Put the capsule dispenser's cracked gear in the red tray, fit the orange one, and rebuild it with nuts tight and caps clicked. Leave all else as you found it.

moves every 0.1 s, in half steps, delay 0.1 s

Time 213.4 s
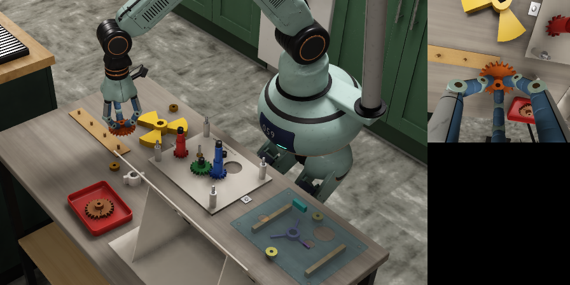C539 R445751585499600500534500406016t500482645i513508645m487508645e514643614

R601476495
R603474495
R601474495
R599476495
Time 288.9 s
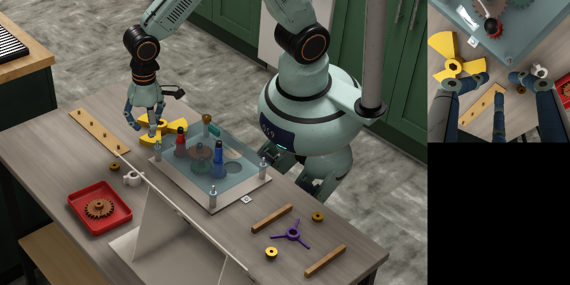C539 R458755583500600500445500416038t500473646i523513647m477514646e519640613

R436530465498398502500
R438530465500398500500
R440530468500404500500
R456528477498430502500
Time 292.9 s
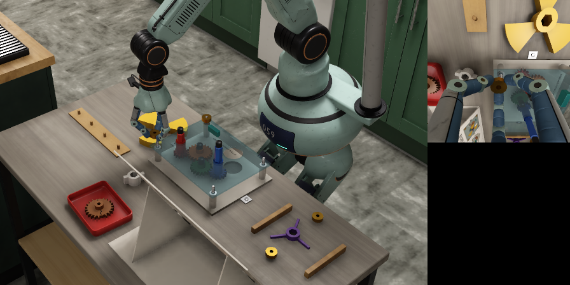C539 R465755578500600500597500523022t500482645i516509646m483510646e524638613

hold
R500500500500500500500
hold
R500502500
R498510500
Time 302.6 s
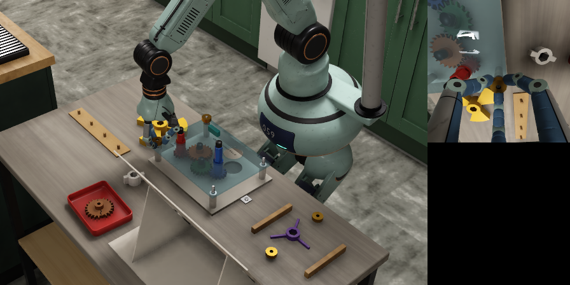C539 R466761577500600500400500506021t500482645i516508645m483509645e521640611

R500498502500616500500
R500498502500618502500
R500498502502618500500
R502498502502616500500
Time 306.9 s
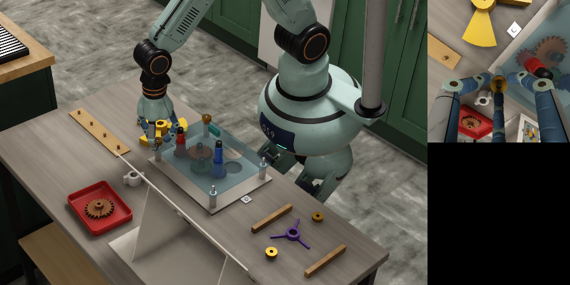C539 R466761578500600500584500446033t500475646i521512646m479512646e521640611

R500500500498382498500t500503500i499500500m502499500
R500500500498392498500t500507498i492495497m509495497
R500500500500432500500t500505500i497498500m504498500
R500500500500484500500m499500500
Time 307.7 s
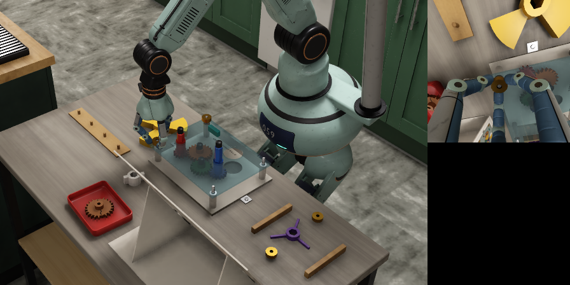C539 R466761578500600500598500481022t500482646i517509645m483509646e521640611

R500500500500616500500i481490489
R502498502500618500500t500514493
R502498500502616500500
R500500500502618500500
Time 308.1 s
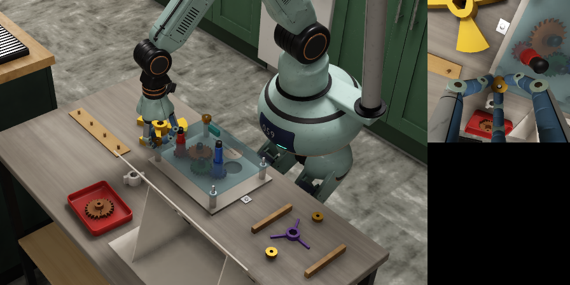C539 R466761578500600500547500412021t500482645i517509645m484509645e521640611

R500498500500616500500
R500498500500618500500
R500500500502618500500
R500498498502616500500
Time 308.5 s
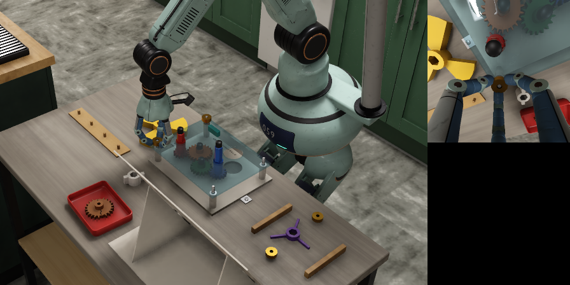C539 R466761578500600500462500408021t500482645i517509645m484509645e521640611

R500498498502618502500
R500500498500616502500
R500498498500618500500
R498498500500618500500
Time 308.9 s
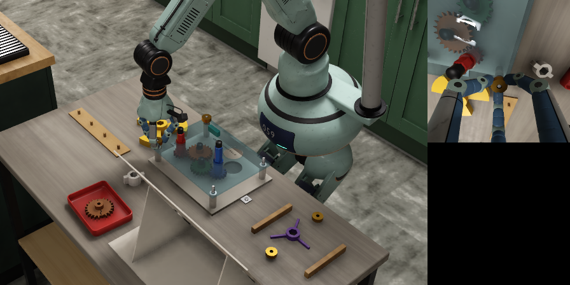C539 R466761578500600500404500472021t500482645i517509645m484508645e521640611

R498500500502618500500
R498498500502616502500
R498498500502616502500i480492489m518492490
R498498500500618500500
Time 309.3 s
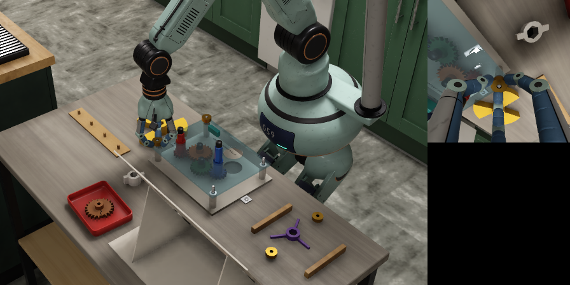C539 R466761578500600501418500557021t500482645i517509645m484508645e521640611

R498498500500618500500
R498498500502618502500
R498498500502616502500
R498498502500616500500
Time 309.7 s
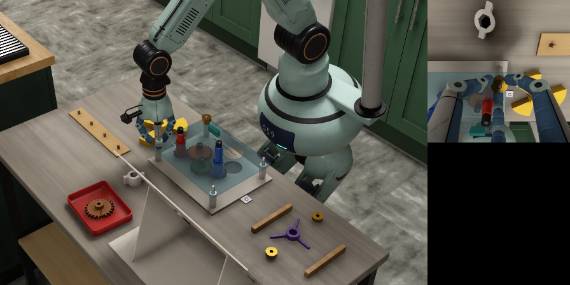C539 R466761577500600500493500600021t500482645i516509645m484508645e521640611

R498500502500618500500
R498500502502608500500
R500498502502568500500
R500498502502524500500
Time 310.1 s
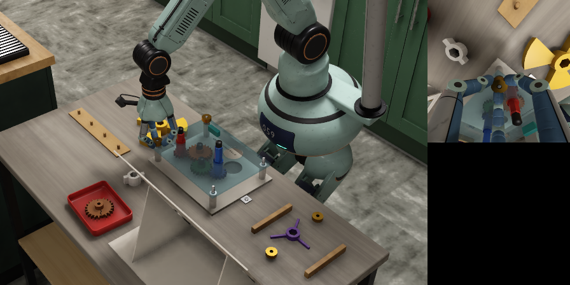C539 R466761577501600500568500574021t500482645i516509645m484508645e521640611

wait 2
Rt500510495i485493492m515494492
Rt500504499i495497498m505498498
Rt500499500i501501500m499500500
Rt500497500i503502500m498501500
R500500502m498501500
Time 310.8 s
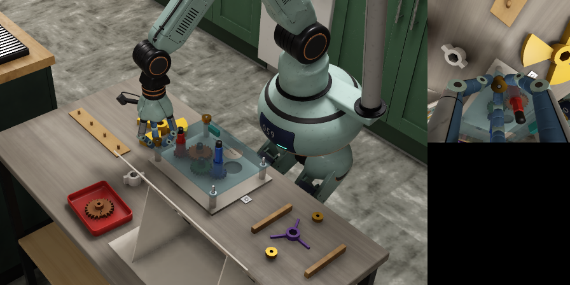C539 R466761578500600500571499570024t500480646i518510645m482509646e521640611

hold
R500500500500492500500i499500500
R500500500498450500500i499500500
R500500500498406500500
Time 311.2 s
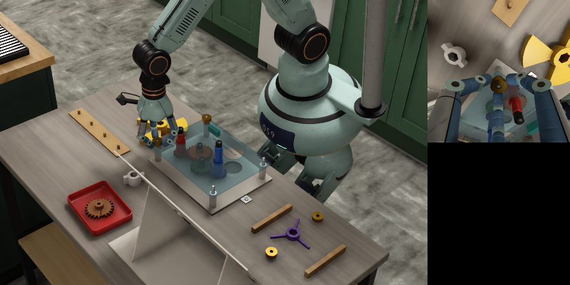C539 R466761578501600500558500581027t500479646i519511645m480510646e521640611

R500500500500388500500
R500500500500384500500t500499500i501500500m500501500
R500500500498382500500m499501500
R500500500498384498500t500499500
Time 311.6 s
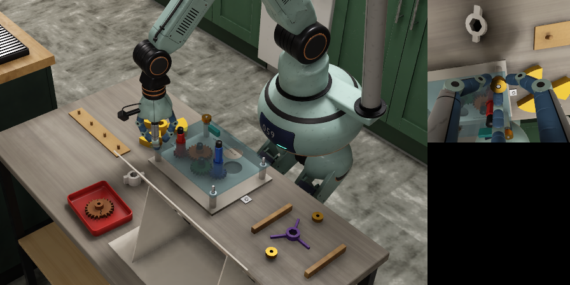C539 R466761578500600501487499599028t500478646i519511645m480510646e521640611

R500500500498384498500m499501500
R500500500498384500500t500498501i502501501
R500500500500382500500m499501501
R500500500500384500500t500498501
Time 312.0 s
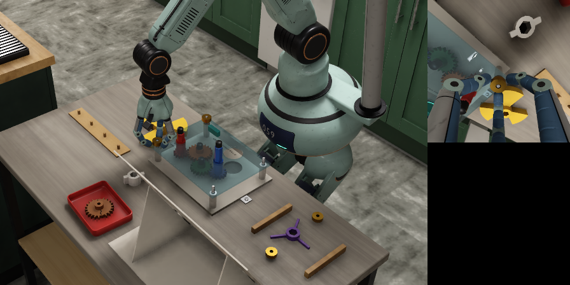C539 R466761578500600501409500542031t500476646i520512646m479511646e521640611

R500500500498384498500
R500500500498384498500m500501500
R500500500500384500500
R500500500500382500500
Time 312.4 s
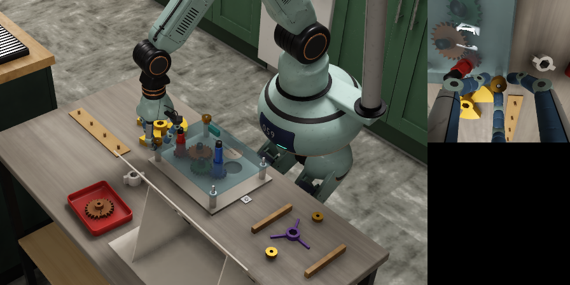C539 R466761578500600500406500466033t500475647i521512646m479512647e521640611

R500500500498382500500
R500500500498382500500
R500500500500382500500
R500500500500382498500
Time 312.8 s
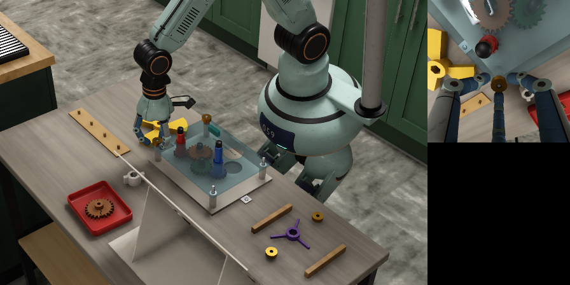C539 R466761578499600500468500405033t500475647i521512646m479512647e521640611

R500500500500384498500
R500500500498384500500
R500500500498384500500
R500500500500382500500
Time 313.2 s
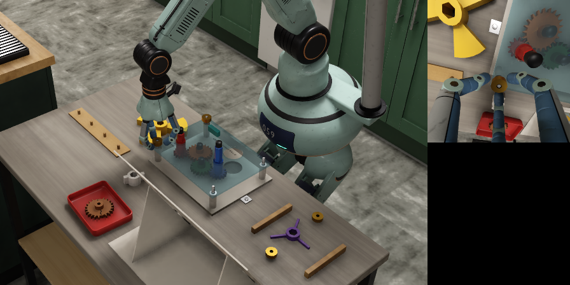C539 R466761578500600500553500415033t500475647i521512646m479512647e521640611

R500500500500382500500
R500500500498384500500t500506500i496498501m505497500
R500500500498386500500t500503499i499500500m502499499
R500500500500392500500t500507497i492495496m509494496
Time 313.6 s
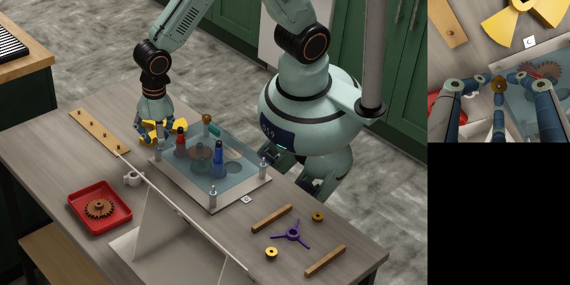C539 R466761578500600500599500489029t500478647i520511647m481511647e521640611

R500500500500432500500t500505500i496497500m504497500
R500500500500484500500t500503501i500500501m499501501
R500500500500546500500t500502499i495497498m506498498
R500502500500594500500t500509495i487491492m515493492
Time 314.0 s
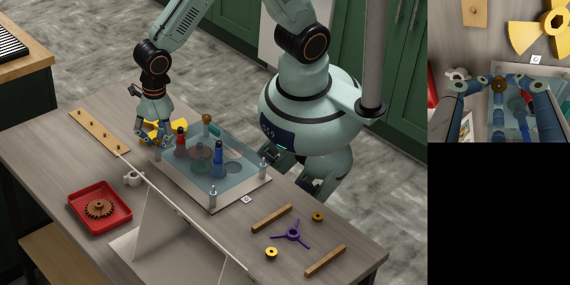C539 R466761578500600500597500522025t500481647i518511647m481510647e521640611

R500502502502614500500t500514491i480488487m521488487
R500500502502618500500i481490489m519488489
R500500500502616500500t500513493m518488489
R500498502500618500500
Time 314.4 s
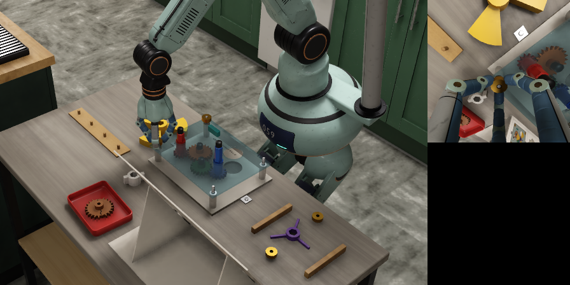C539 R466761578500600500581500442021t500482645i517509645m484510645e521640611

R500498502500618502500
R500500500502618500500
R500498500502616500500
R500498500502616500500
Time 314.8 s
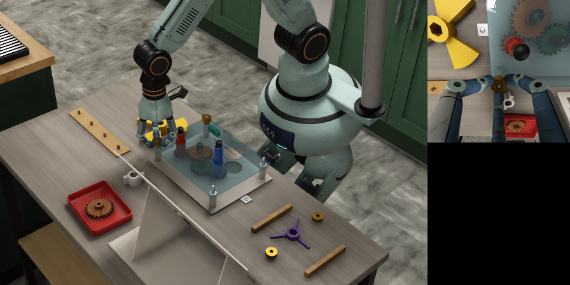C539 R466761578500600500505500400021t500482645i517509645m484509645e521640611

R500500500500616500500
R500498500500618500500
R500498500502618500500
R500500500502618500500
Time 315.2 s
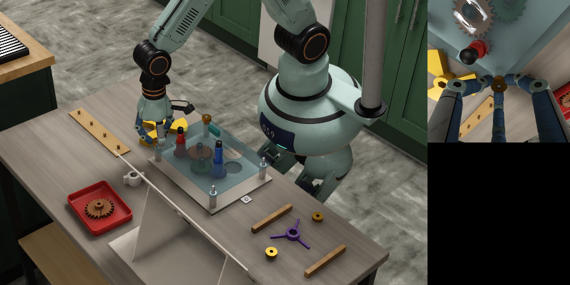C539 R466761578500600500426500433021t500482645i517509645m484509645e521640611

R500498500502616502500
R500498500502618502500
R500500500500618500500i480492489m517490490
R500500500500616500500
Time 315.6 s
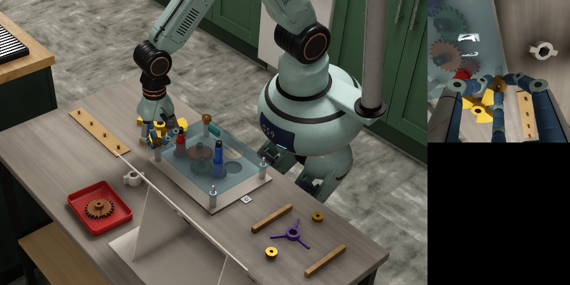C539 R466761578500600501401500516021t500482645i517508645m484509645e521640611

R498498500502616500500
R498498500502616500500
R498498500502616502500
R500498500502616502500
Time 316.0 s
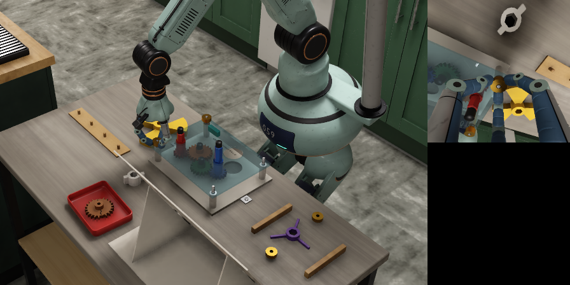C539 R466761578501600501450500587021t500481645i516509645m484509645e520640611

R500498500500616502500
R498500500500616500500
R498500500500616500500
R498498500502610500500
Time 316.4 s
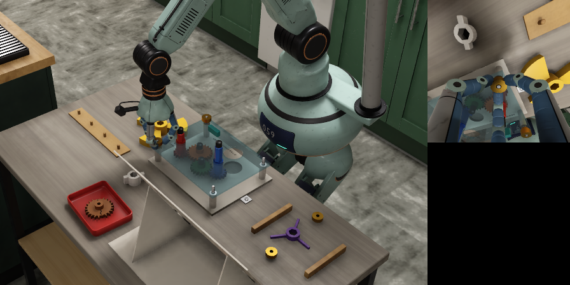C539 R466761578501600500546500589021t500482645i516509645m483509645e521640611

R500498500502570500500i482491490
hold
hold
hold
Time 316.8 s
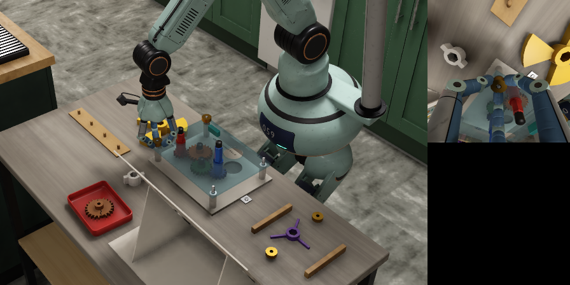C539 R466761578501600500570500571021t500482645i516509645m483509645e521640611

hold
hold
R498498500
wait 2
Rt500507497i491495495m510495495
Rt500499500i499500500m501500500
Rt500498500i502501500m498501500
Rt500497500i502501500
hold
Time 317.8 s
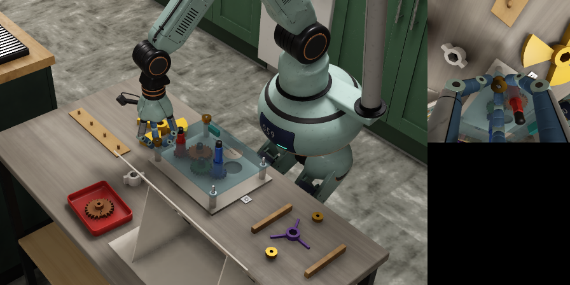C539 R466761578501600500570500571025t500480645i518511646m481510646e521640611

Rt500499500
R500500500500474500500
R500500500500428500500
R500500500498394500500
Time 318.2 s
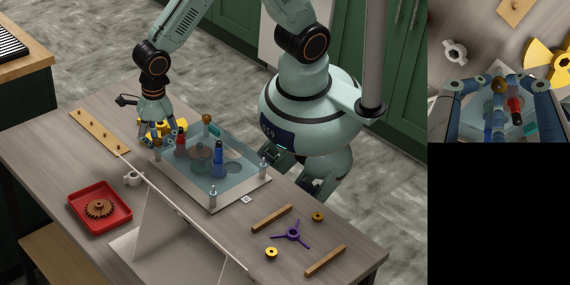C539 R466761578500600500558499581027t500479645i518511645m480510646e521640611

R500500500498386500500
R500500502498384500500
R500500500500382500500
R500500500500384500500
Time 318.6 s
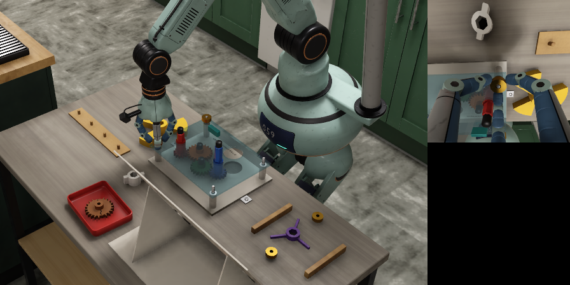C539 R466761578500600500475500597027t500479645i518511645m481510646e521640611

R500500500498384498500m499501500
R500500500498384498500
R500500500500384500500
R500500500500384500500t500499500i501501500
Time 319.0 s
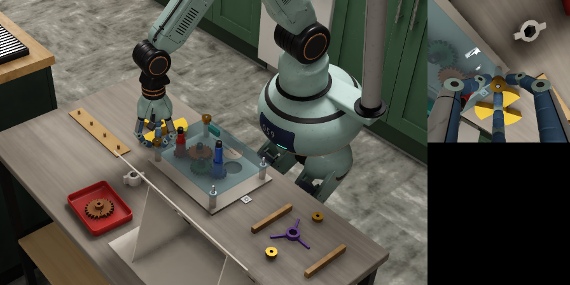C539 R466761578500600500409500542028t500478645i518511645m480511646e521640611

R500500500498382498500
R500500500498384498500
R500500500500384500500t500499501i501501501m499501501
R500500500500384500500t500498501i502501501
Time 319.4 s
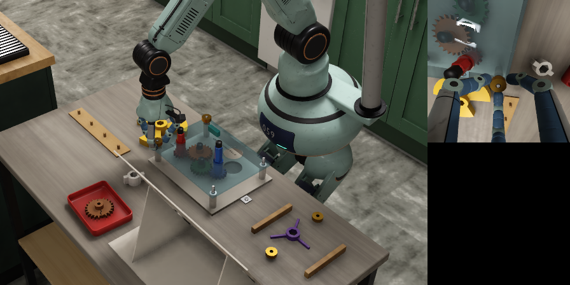C539 R466761578500600500410500456030t500477645i519512645m480511646e521640611

R500500500498384500500
R500500500498382500500
R500500500500382500500m500501500
R500500500500382498500
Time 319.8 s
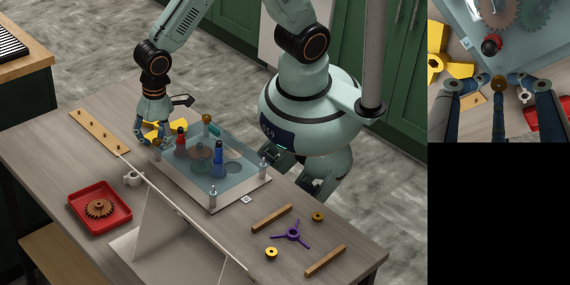C539 R466761578499600500489500401033t500476646i521513646m479512647e521640611

R500500500500384498500
R500500500498382500500
R502500500498384500500
R500500500500384500500
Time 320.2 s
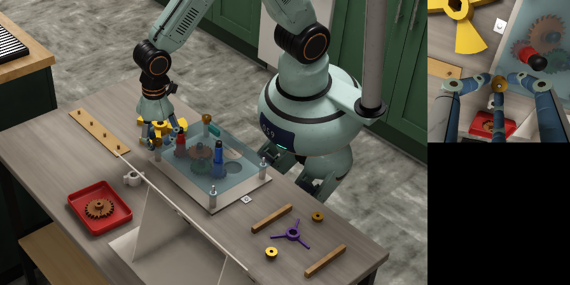C539 R466761578500600500570500429033t500476646i521513646m479513647e521640611

R500500500500384500500
R500500500498384500500t500510500i491495500m509495500
R500500500498384500500t500503499i496497498m505497498
R500500500500410500500t500503500i497498500m503498500
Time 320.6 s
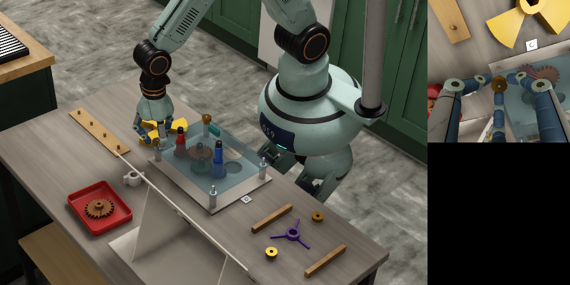C539 R466761578500600500600500499025t500480646i518511647m482511647e521640611

R500500500500458500500t500502499i497497498m505498498
R500500500500514500500t500510497i488492495m513493494
R500500502500570500500t500512495i484490492m516491492
R498500500502600500500
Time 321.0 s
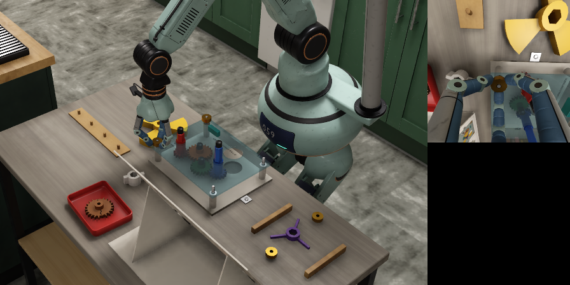C539 R466761578500600500600500504022t500482646i516510646m484510646e521640611

R498500500502610500500t500512495i485491492m516490492
R500498500500610502500t500513494i483490491m517488490
R500498500500612502500t500515493i481488489m519487489
R500500500502612500500t500516492i480488488m520486488
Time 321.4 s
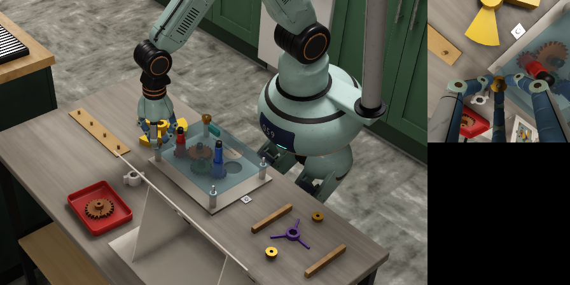C539 R466761578499600500577500436021t500482646i516510646m484510646e521640611

R500500500502610500500
R500498502500610500500m519487488
R500498502500610500500
R500500500500612500500
